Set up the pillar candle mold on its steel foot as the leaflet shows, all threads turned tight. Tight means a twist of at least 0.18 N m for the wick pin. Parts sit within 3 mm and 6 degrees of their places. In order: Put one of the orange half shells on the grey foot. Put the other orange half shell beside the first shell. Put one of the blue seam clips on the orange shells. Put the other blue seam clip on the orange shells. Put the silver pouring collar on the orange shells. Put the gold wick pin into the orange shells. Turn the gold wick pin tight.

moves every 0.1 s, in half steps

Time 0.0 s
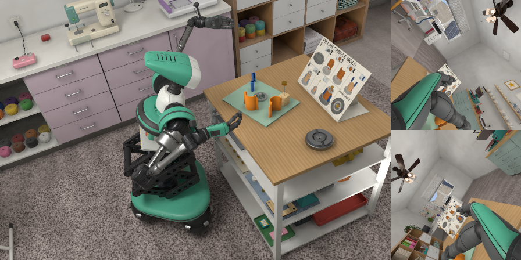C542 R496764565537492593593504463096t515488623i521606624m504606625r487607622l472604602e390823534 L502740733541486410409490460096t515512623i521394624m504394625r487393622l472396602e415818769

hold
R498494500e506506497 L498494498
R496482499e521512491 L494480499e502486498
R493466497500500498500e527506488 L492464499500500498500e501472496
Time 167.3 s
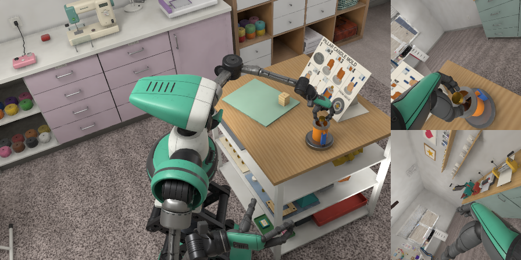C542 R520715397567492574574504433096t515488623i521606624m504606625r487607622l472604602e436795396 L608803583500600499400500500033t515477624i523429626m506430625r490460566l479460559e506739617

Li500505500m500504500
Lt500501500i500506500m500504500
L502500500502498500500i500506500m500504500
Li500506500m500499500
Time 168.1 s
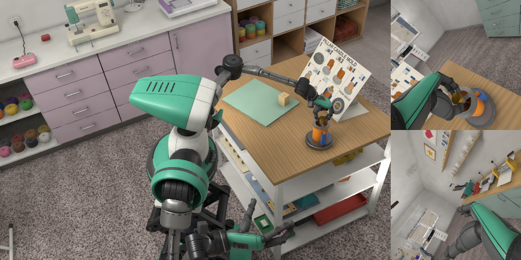C542 R520715397567492574574504433096t515488623i521606624m504606625r487607622l472604602e436795396 L608803583500600500400500499022t515473624i524437625m506435624r490460564l479461557e506739617

L498500500i498511497m500510497r500500497l501499497
Lt502475492i498512496m500511496
L500500500r500500497l500500498
Lr500500497l500500498
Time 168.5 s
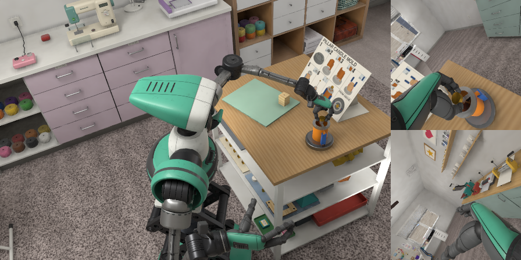C542 R520715397567492574574504433096t515488623i521606624m504606625r487607622l472604602e436795396 L607802583500600500400500499022t515472624i524436625m506435625r490460560l479460554e506739617

Ll500500498
Lr500499497l500499498
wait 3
Lt502476492r500499499l500499499
hold
hold
L502500500r499499499
hold
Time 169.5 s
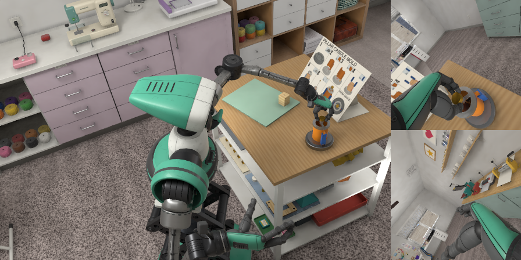C542 R519715397567492574574504433096t515488623i521606624m504606625r487607622l472604602e436795396 L607802583500600500400500499022t515473624i524437625m506435625r490458556l478458551e506739617

Lt502474491i498513496m500512495
Lt503473490i498514495m500513494r500499500
L500500500500502500500t503470489i498515495m499514494
L500500500500510500500t503469488
L498500498498516500500
L498500498500520500500t503470488
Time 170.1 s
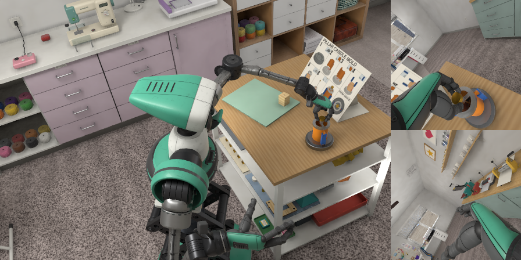C542 R520715397567492574574504433096t515488623i521606624m504606625r487607622l472604602e436795396 L607802583500600500400500505021t515472624i524437625m505435625r490457556l478458551e506739617

L500500498500520500500
L500500498500520500500
L500500498500520500500
L500500498500520500500
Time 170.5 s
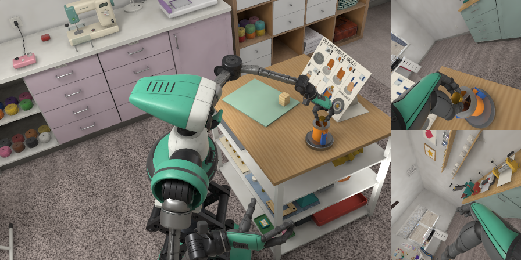C542 R520714397567492574574504433096t515488623i521606624m504606625r487607622l472604602e436795396 L607802583501600500402501520021t516472624i524437625m505436625r490457556l478458551e505740617

L500500498500518500500t501471489
hold
L500500498500504500500
hold
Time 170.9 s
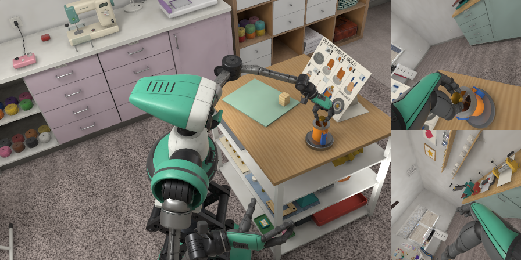C542 R520715397567492574574504433096t515488623i521606624m504606625r487607622l472604602e436795396 L607802583501600500404501528021t516472624i524437625m505435625r490457556l478458551e505740617

hold
L500500498500528502500
L498500498500554502500
L498500498498564500500e519500489
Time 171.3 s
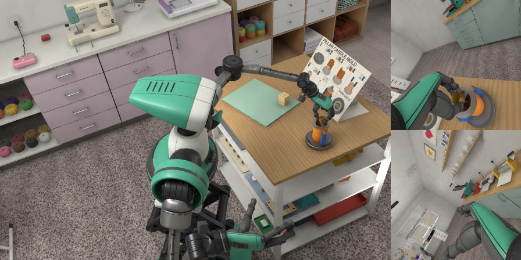C542 R520715397567492574574504433096t515488623i521606624m504606625r487607622l472604602e436795396 L607802583500600500412500547021t515472624i524437625m505435625r490457556l478458551e507740617

L498500500498566500500
L498500498500566500500
L500500498500566500500
L500500498500566500500
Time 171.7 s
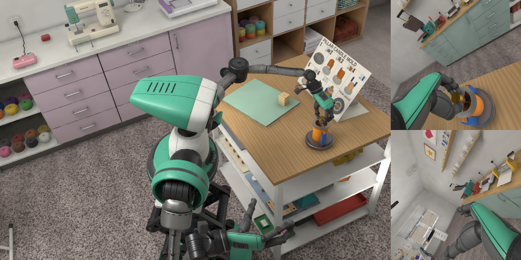C542 R520714397567492574574504433096t515488623i521606624m504606625r487607622l472604602e436795395 L607803583500600500444500583021t516472624i524437625m505436625r490457556l478458551e514742612

L498500498500566500500
L498500498500562500500t499471489m501514494
L500500498502556502500
L498500498502542502500
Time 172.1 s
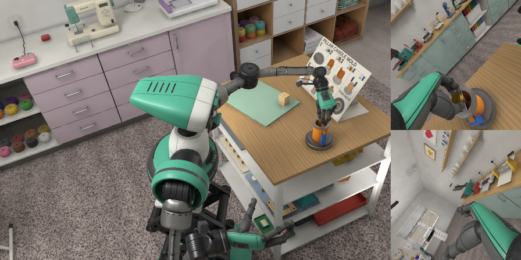C542 R520715397567492574574504433096t515488623i521606624m504606625r487607622l472604602e436795395 L607803583501600500486501599021t518472624i524437625m505436624r490457556l478458551e525744601

L498500498500526500500
L498500498500514500500t496471489m500513494
Le508494489
L498500498502502502500
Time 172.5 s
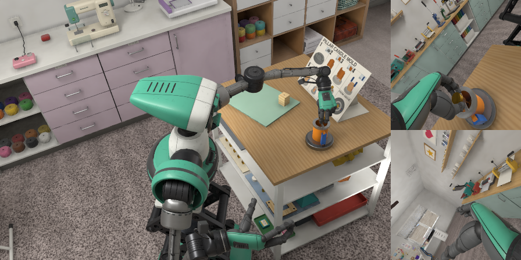C542 R520714397567492574574504433096t515488623i521606624m504606625r487607622l472604602e436795395 L607803583501600499498501600021t518473624i524437625m505437624r490457556l478458551e529745596

hold
Lt494471489
L500498500500500500500
hold
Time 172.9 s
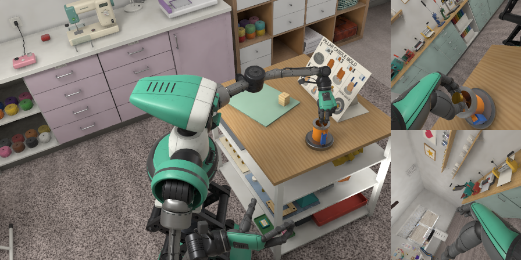C542 R520715397567492574574504433096t515488623i521606624m504606625r487607622l472604602e436795396 L607803583501600499498501600021t518472624i524437625m505437624r490457556l478458551e529744596

hold
hold
L498500498500504500500t496475491i497512495m501511495
L498500498502506500500t497489497i499505498m501505498
L498500498t500501500i501500500m500499500
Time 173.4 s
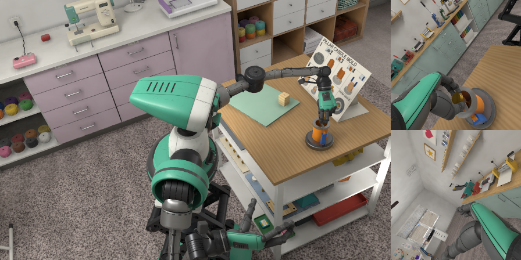C542 R520715397567492574574504433096t515488623i521606624m504606625r487607622l472604602e436795396 L607803583501600500499500600021t518473624i524437625m505436624r490457556l478458551e529744595

L498500498500500500500t500501500i501499500
L498500500500484500500t499501500i500498500m499498500
L500500500500464500500t499501500i500497500m500498500
L500500500500444500500t499503499i500495500m500495500
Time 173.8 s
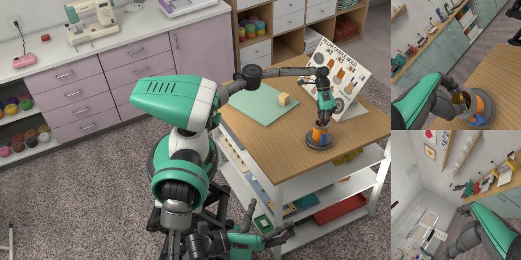C542 R520715397567492574574504433096t515488623i521606624m504606625r487607622l472604602e436795396 L607803583501600500486500599026t518476625i524435625m505434625r490457556l478458551e526744601

L500500500500430500500t499504499i500494500m501494500r500500503l500501501
L500498500500422500500t498502500m501496501r500502506l501502506e436482558
L500498500500422498500i499497500r500501504l500502504
L500498500500422498500r500502506l501502504
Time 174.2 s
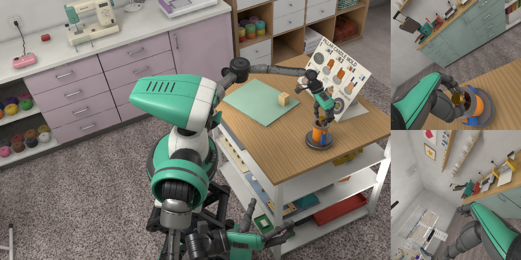C542 R520714397567492574574504433096t515488623i521606624m504606625r487607622l472604602e436795396 L607803583500600501436499577035t516479624i524429625m506429625r490458561l479460555e513741613

L500500500500422498500t499499500l500501504
L500498500500422498500r500502503
L500498500500422498500r500500502
L502498502500426500500
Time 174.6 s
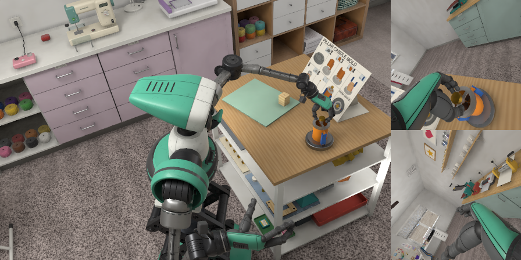C542 R520715397567492574574504433096t515488623i521606624m504606625r487607622l472604602e436795396 L607803583500600500404500529035t515478624i524429625m506429626r490460565l478461559e506739617

L502500502500434500500r500500501l501500501
L502500500500452500500r500500501e511490494
L502500502500470500500
L500498502500484500500
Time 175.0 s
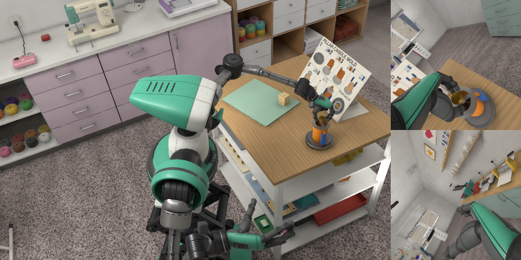C542 R520715397567492574574504433096t515488623i521606624m504606625r487607622l472604602e436795396 L608802583500600500400500493035t515478624i524429625m506429626r490460566l479461560e507738616

hold
hold
hold
L502502500t500498500i500502500m500503500
